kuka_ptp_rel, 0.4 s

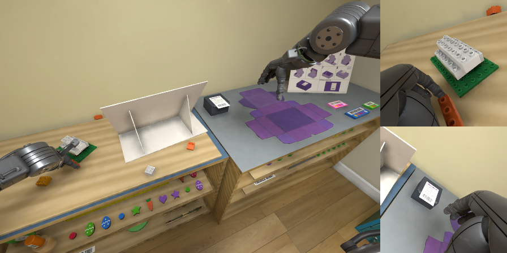R joints -10 123 19 108 104 -53 32, 503 -349 335, 0 0 -100, 100 0 0, 81, tips 13 -10 103, 18 89 104, 3 90 105, -11 90 102, -24 88 86. L joints 77 69 -94 108 40 -67 106, 544 356 73, 17 -16 -97, -68 -73 0, 27, tips 13 -12 104, 13 -67 105, 5 -37 57, -8 -34 51, -17 -33 46. Torso joints 671. Base. Head -12 43. Camera 134 -17 567, 72 -15 -68, -20 -98 0

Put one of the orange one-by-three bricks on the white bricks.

R: PTP_REL {A1 0.19, A2 -0.08, A3 -0.07, A4 0.12, A5 -0.05, A6 -0.06, A7 0.04}
L: PTP_REL {A1 2.15, A2 -8.60, A3 3.19, A4 -19.91, A5 5.41, A6 1.39, A7 -8.24}
L: GRIP(12.8)
L: SET_middle({middle_x 0.0, middle_y -0.1, middle_z -1.5})
L: SET_ring({ring_x 0.1, ring_y 0.2, ring_z -2.1})
L: SET_little({little_x 0.0, little_y 0.0, little_z -1.0})
